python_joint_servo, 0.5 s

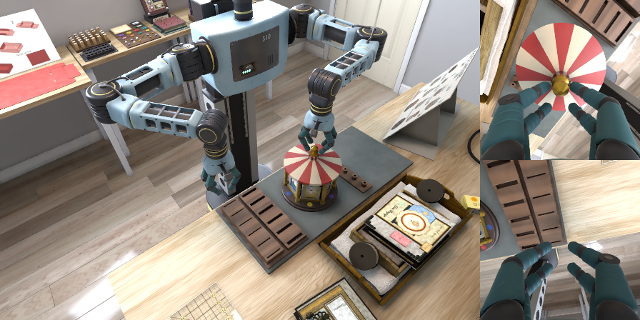R joints 103 81 -106 124 -90 86 -39, 385 -322 180, 0 0 -100, -15 -99 0, 22, tips 19 -19 131, 19 19 131, -19 19 131, -19 -19 131. L joints 88 15 -86 92 -92 94 -70, 443 -9 205, 0 1 -100, -83 -56 0, 27, tips 19 21 131, 19 -22 131, -19 -21 131, -19 21 131. Torso joints 685. Base. Camera 932 -556 870, -62 34 -71, 54 84 -7
right.servo_j([1.803, 1.418, -1.857, 2.157, -1.573, 1.505, -0.684])
right.gripper.move(0.022)
right.move_thumb(0.019, -0.019, 0.131)
right.move_index(0.019, 0.019, 0.131)
right.move_middle(-0.019, 0.019, 0.131)
right.move_ring(-0.019, -0.019, 0.131)
left.servo_j([1.539, 0.262, -1.496, 1.600, -1.604, 1.641, -1.217])
left.gripper.move(0.027)
left.move_thumb(0.019, 0.021, 0.131)
left.move_index(0.019, -0.022, 0.131)
left.move_middle(-0.019, -0.021, 0.131)
left.move_ring(-0.019, 0.021, 0.131)
torso.move(0.685)
base.move(0.000, 0.000, 0.000)

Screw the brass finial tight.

right.move_index(0.019, 0.020, 0.131)
right.move_ring(-0.019, -0.020, 0.131)
left.servo_j([1.529, 0.203, -1.486, 1.577, -1.614, 1.645, 0.012])
left.move_index(0.019, -0.021, 0.131)
left.move_middle(-0.019, -0.020, 0.131)
